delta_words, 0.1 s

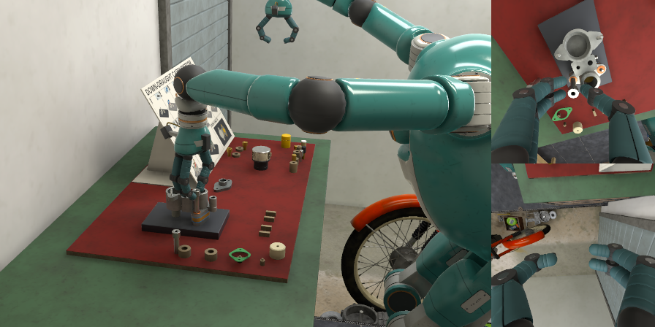R 112 313 1797, -1 100 0, -98 -1 18, 42, tips 0 -30 129, 12 29 130, -12 29 130. L -102 494 1028, 0 100 0, 59 0 81, 20, tips 0 19 145, 12 -17 146, -12 -18 147. Base. Camera 610, 1 39 92, 100 -2 0

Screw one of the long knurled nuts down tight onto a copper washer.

R right 0 close 1t500500500i500500500m500500500 L near 2 ccw 28 open 1t500500499i500499500m500500499
